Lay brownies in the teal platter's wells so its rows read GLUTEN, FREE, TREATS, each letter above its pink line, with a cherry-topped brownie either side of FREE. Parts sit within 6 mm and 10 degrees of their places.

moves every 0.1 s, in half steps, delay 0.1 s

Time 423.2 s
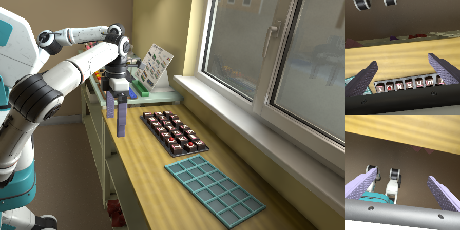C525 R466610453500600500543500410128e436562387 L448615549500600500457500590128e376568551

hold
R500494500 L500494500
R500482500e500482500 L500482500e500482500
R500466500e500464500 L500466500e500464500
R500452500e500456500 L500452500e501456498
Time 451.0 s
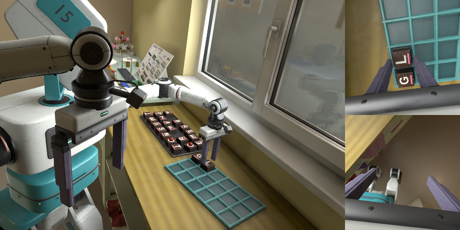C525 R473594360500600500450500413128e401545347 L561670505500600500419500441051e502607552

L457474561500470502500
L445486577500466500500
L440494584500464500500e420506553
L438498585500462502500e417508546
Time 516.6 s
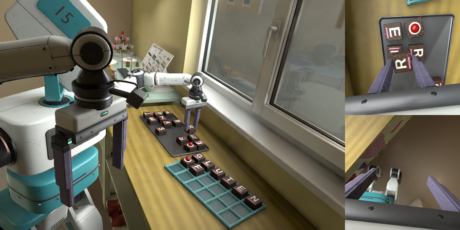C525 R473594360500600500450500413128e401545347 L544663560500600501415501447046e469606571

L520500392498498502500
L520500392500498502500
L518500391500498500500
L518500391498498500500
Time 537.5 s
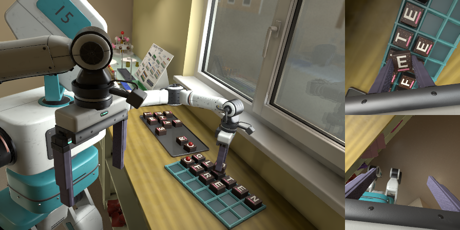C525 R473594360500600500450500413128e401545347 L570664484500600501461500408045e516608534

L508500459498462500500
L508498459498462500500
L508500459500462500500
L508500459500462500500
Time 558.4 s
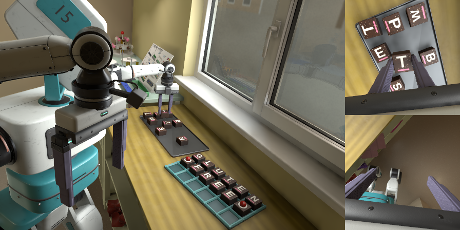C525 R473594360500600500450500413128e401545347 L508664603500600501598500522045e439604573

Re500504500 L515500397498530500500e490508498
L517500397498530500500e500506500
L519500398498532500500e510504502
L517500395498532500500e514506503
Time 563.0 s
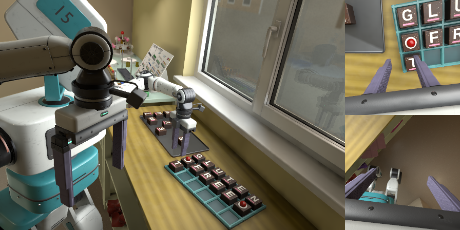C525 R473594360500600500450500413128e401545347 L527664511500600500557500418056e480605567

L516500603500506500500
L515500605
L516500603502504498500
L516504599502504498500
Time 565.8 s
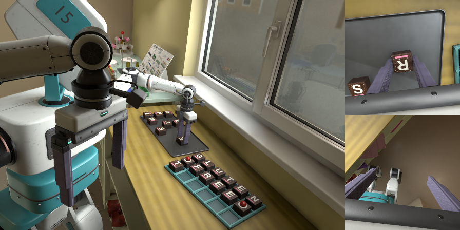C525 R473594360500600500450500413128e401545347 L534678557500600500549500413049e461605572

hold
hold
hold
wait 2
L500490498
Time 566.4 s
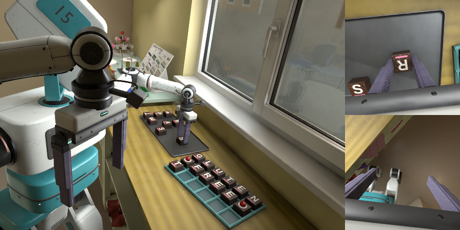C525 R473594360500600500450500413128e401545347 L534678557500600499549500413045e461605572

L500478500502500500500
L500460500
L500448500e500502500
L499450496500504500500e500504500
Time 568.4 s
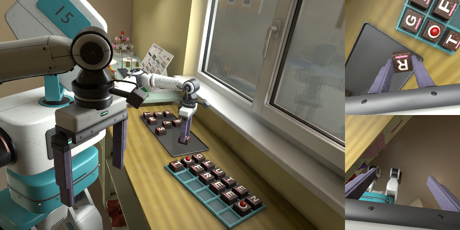C525 R473593360500600500450500413128e401545347 L534663534501600500458500409045e469606571

L501500467500538500500
L501500467500536500500
L501500467500536502500
L501500467500538500500
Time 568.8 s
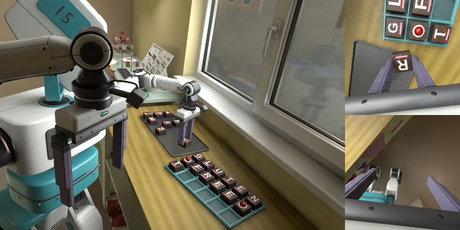C525 R473594360500600500450500413128e401545347 L534663527501600500434501425045e472606570

L500500469500538500500
L500498469500538500500
L501498467500538500500
L501500467500536500500
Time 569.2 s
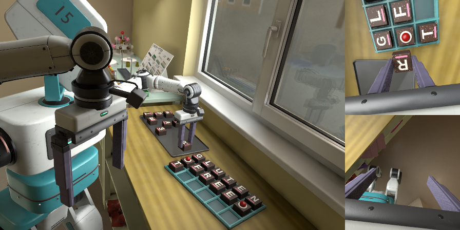C525 R473593360500600500450500413128e401545347 L534663520500600500415500447045e477606568

L499500467500536500500
L499500467500538500500
L501500467500538500500
L501500467498538500500
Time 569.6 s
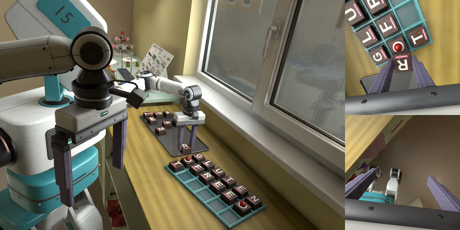C525 R473593360500600500450500413128e401545347 L534663513500600500404501473045e482606566

L501500467498538500500
L500498469500536500500
L500498469500536500500
L501500467500538500500
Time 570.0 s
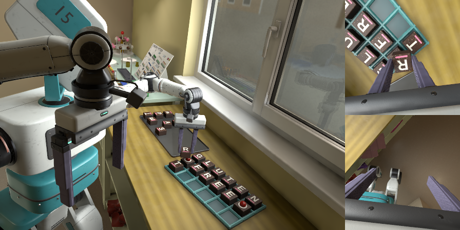C525 R473593360500600500450500413128e401545347 L534663506501600500400501501045e487606563

L499500467500538500500
L501500467500536500500
L501500467500536500500
L501500467500538500500
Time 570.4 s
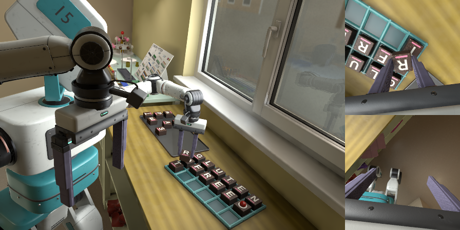C525 R473594360500600500450500413128e401545347 L534663499500600500404500529045e492607560

L501500467500538500500
L501502467500538500500
L500504469500538500500
L500510471500536502500
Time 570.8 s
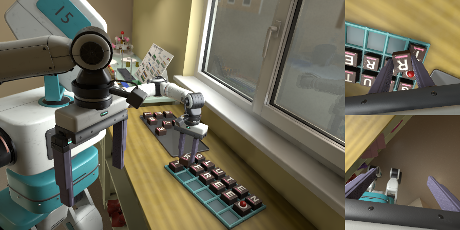C525 R473594360500600500450500413128e401545347 L534664492500600500417500555045e497608556

Re500500500 L499516475500536502500e515496487
L500520480500532500500
L501518486498526498500
L498514491498518500500
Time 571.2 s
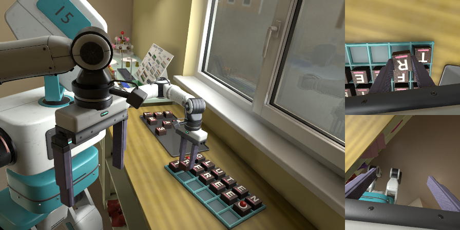C525 R473594360500600500450500413128e401545347 L535667486500600500434500575045e501608553

L499508496500510500500
hold
hold
hold
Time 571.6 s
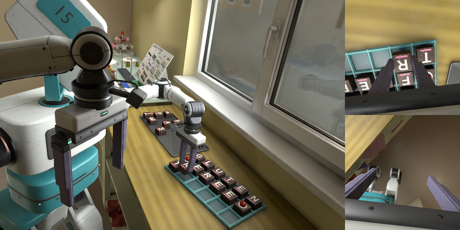C525 R473594360500600500450500413128e401545347 L534669485500600500442500581045e502608552

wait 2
L502508500
L504520503
L502530502
L500534500
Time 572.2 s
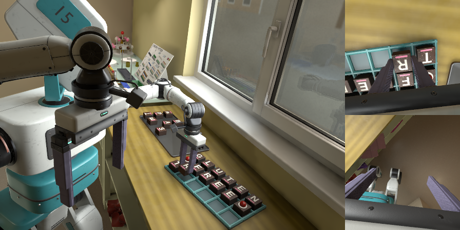C525 R473594360500600500450500413128e401545347 L535671485500600500441500581045e502609553

L500528500
L500518500500500500506
L502508500
L500502500
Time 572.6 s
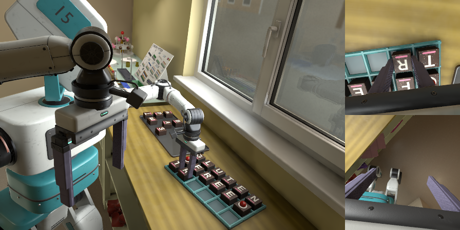C525 R473594360500600500450500413128e401545347 L535677485500600500441500581045e501610553

hold
hold
L500500500
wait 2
L500490500
L500480500
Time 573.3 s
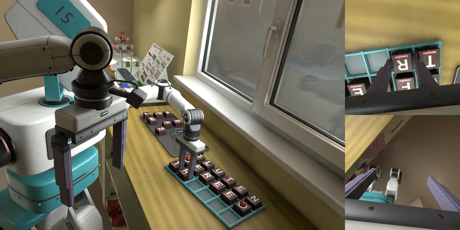C525 R473594360500600500450500413128e401545347 L535677485500600500441500581051e501610553

L500464502
L496454507500498500505
L491456525500490500500
L485464544500482500500
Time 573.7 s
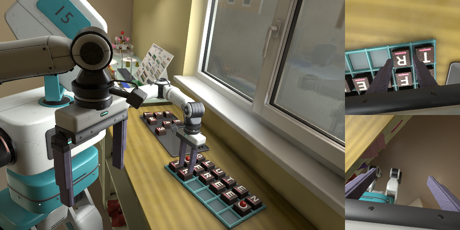C525 R473594360500600500450500413128e401545347 L534669486500600500440500580051e501609553

L476474569500476500500
L470484586500470500500
L466494595500468500500
L464498597500470502500
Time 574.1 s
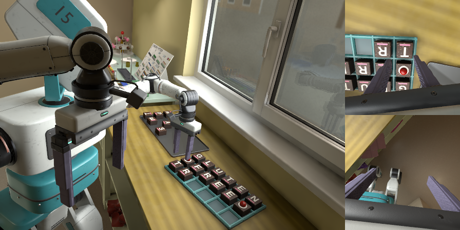C525 R473594360500600500450500413128e401545347 L529664502501600499426501567056e488607562

L464500597502470502500e402498539
L465500599502468500500e402502529
L465500599502468500500e397500524
L465500599500470500500e401498514
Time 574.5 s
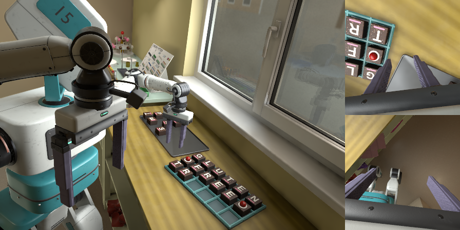C525 R473593360500600500450500413128e401545347 L521664524500600499412501547056e466606571

L465500599502470500500e411498506
L465500599502468500500e416502501
L465502599502468502500
L465500599500470500500
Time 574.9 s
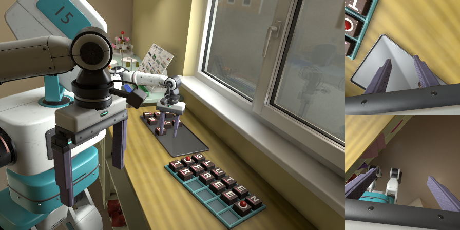C525 R473594360500600500450500413128e401545347 L513664545501600499403501525056e445606573

L465500599502470500500
L465500599502468500500e453500490
L465500599502468500500e457506491
L465500599502470500500
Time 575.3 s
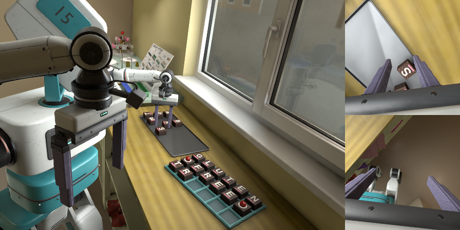C525 R473594360500600500450500413128e401545347 L506664567500600499400500502056e432606571

L464500597502470500500
L466502597502470500500
L468504596502468500500e487500495
L469510590502468500500e498506500
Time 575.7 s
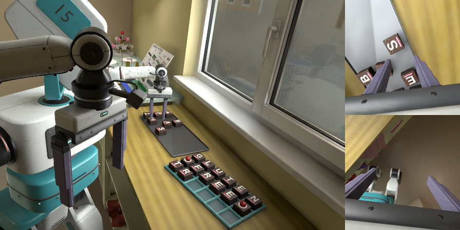C525 R473594360500600500450500413128e401544346 L498664588500600500402500479056e426605570

L475518574502470500500
L480526557500472500500
L486532538502474500500
L493534523502478500500
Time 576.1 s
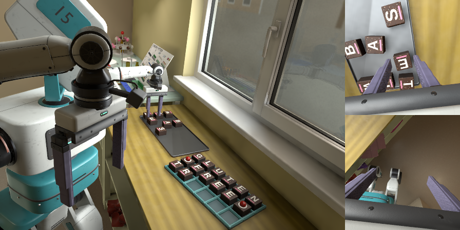C525 R473593360500600500450500413128e401545347 L492669603500600499410500457056e425607570

L498530512502488500500
L500524502500494500500
L500516498
L500510500
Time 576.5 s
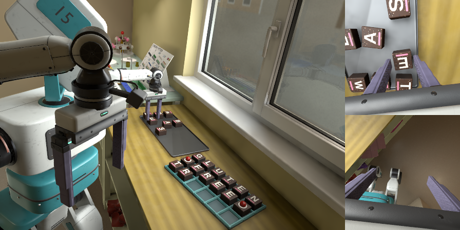C525 R473594360500600500450500413128e401545347 L492675605500600500414500449056e426608570

hold
hold
hold
L500506500
L500510500502502500493
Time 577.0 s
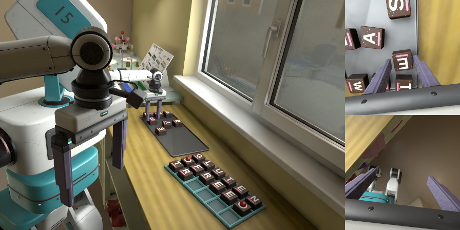C525 R473594360500600500450500413128e401545347 L492676605500600500414500450056e426609570

L500512500
L500508500
L500504500
hold
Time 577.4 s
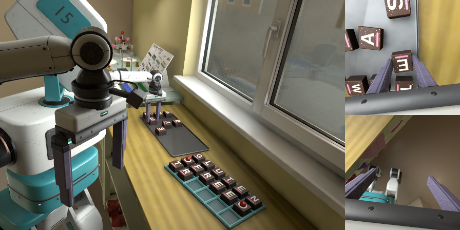C525 R473594360500600500450500413128e401545347 L492678605500600501413500450049e426609570

hold
hold
hold
L500500500500500500497
L500500500500500500496
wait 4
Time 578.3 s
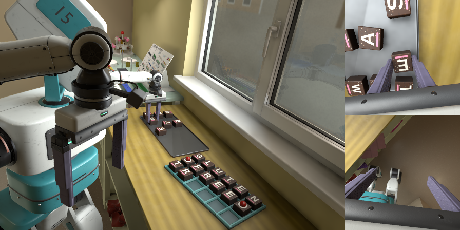C525 R473594360500600500450500413128e401545347 L492678605500600501413500450046e425609570

hold
hold
L500490500e500502500
L500478500
L500460498
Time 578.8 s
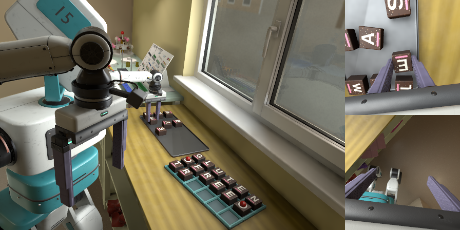C525 R473594360500600500450500413128e401545347 L492677605500600501413500450045e425610570

L500448498
L502450490500504500500
L509460475498510500500e502490500
L517472455500516500500e500498500
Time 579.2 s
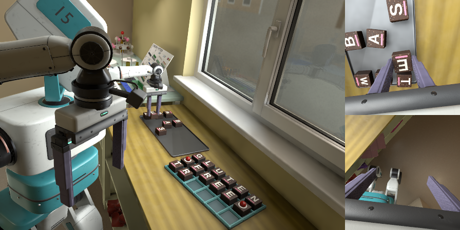C525 R473594360500600500450500413128e401545347 L492667604500600501412500452045e425606569

L528482432500524500500
L534492415500528500500
L536498403498528500500
L539500400498530500500e519506506
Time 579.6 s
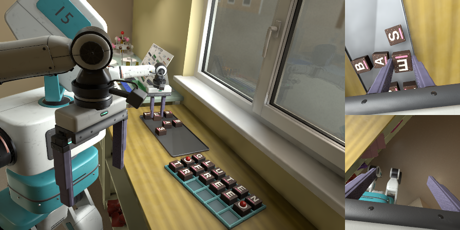C525 R473593360500600500450500413128e401545347 L498663588500600501405500469045e426605570

L539500400498530500500e531508508
L539500400498530500500e535504509
L539500400498530500500e547502510
L539500400498528500500e555500509
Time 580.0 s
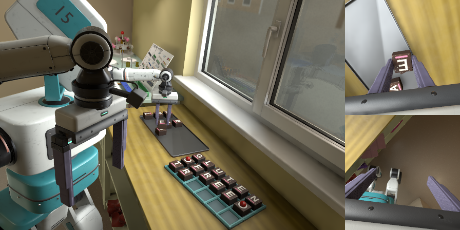C525 R473593360500600500450500413128e401545347 L508663563500600500400500494045e434606572

L539500400500528500500e563500509
L539500400500530500500e572500507
L539500400498530500500e577500504
L539500402498530500500e584504499
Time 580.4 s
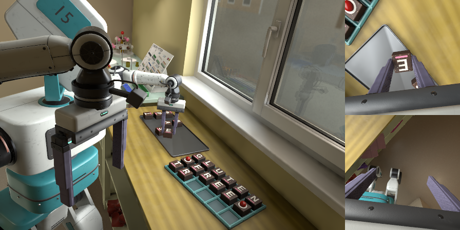C525 R473594360500600500450500413128e401545347 L516663544500600501401500513045e445605573

L539500402498530500500
L539500400498528500500
L539500400498528500500
L539498400498530500500
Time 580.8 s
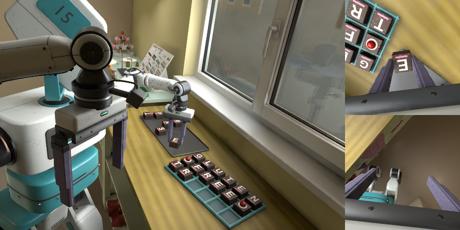C525 R473594360500600500450500413128e401545347 L524663522500600500406500535045e465606572

L539498402498530500500
L539500402498530500500
L539500400500530500500
L539502400500528500500
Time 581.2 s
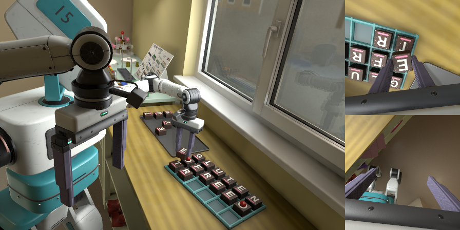C525 R473593360500600500450500413128e401545347 L533663501500600500417500555045e487606563

L539506402498528500500
L535512411498530500500
L530516422498530498500
L525518440498526498500
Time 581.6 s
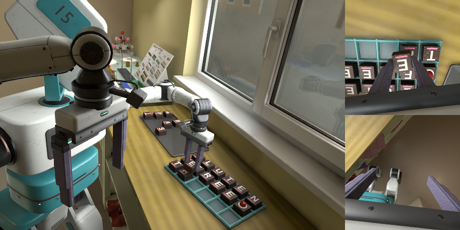C525 R473594360500600500450500413128e401545347 L540665480499600500431499572045e506609548

L517518455498520500500e528500465
L512514474500514500500
L506506489
L501502496498502498500
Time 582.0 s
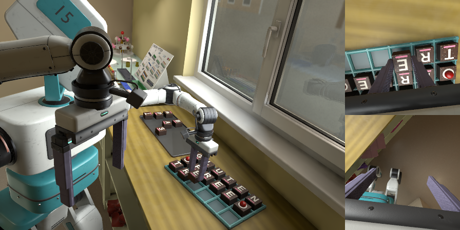C525 R473594360500600500450500413128e401545347 L544669472499600500441499581045e513610540

hold
hold
hold
L502510500502500500500
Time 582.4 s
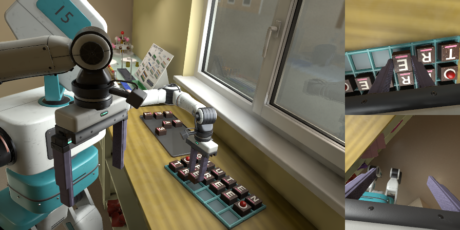C525 R473594360500600500450500413128e401545347 L544669472500600499442501581045e513610540

L502520502
L502530500
L502534502
L500528500
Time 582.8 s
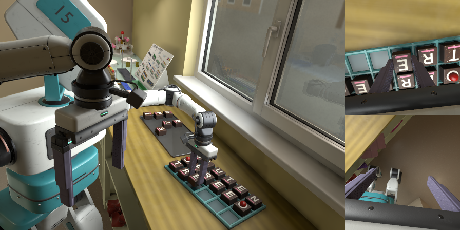C525 R473594360500600500450500413128e401545347 L544674472500600500442500581045e513611540

L500518500500500500506
hold
hold
hold
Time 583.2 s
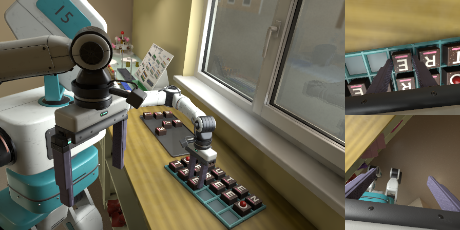C525 R473593360500600500450500413128e401545347 L544677472500600500442500581051e513612540

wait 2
L500490500
L500480500
L500464502
L498454510500498500503
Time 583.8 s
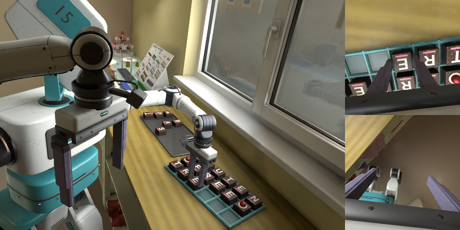C525 R473594360500600500450500413128e401545347 L544675472500600500442500581051e513612540

L494456527500492500500
L488464547500486500500
L482474570500480500500
L478484589500476500500
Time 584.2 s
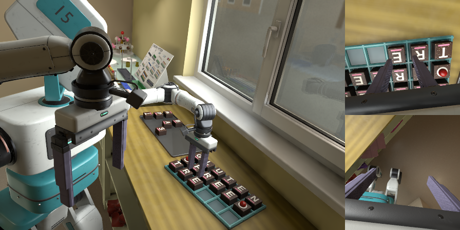C525 R473594360500600500450500413128e401545347 L543666477500600500437500578051e510609544

L475494601500474500500
L475500603500474502500
L475500603500474502500
L475500603502474500500
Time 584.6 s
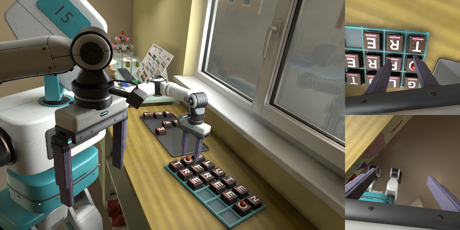C525 R473593360500600500450500413128e401545347 L538664498500600499424501564054e494607559

L474500605502476500500e413496545
L474500605500476500500e413498535
L476500605500474500500e417498528
L476500605502474500500e422496521
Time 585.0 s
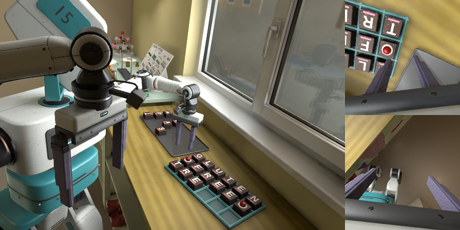C525 R473594360500600500450500413128e401545347 L532664521501600499413501549054e474606569

L475500603502476500500e425496515
L475500603502476502500e432494511
L474500605502474502500e442498506
L476500605502474500500e442500504
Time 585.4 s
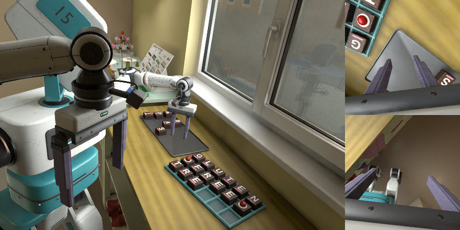C525 R473594360500600500450500413128e401545347 L527664544500600499405500531054e457605573

L477500603500474500500e449496502
L475500603500474500500e459498500
L474500605502474500500e465500499
L477500603502476500500e474500499
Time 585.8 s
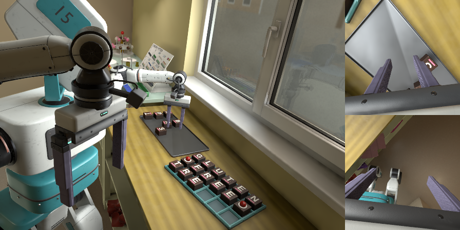C525 R473594360500600500450500413128e401545347 L521664567500600499401500512054e447605573

L478506600502476500500e484498499
L477512593502474500500e490502500
Re500500500 L480518578502474500500
L486526560502476500500e500504500
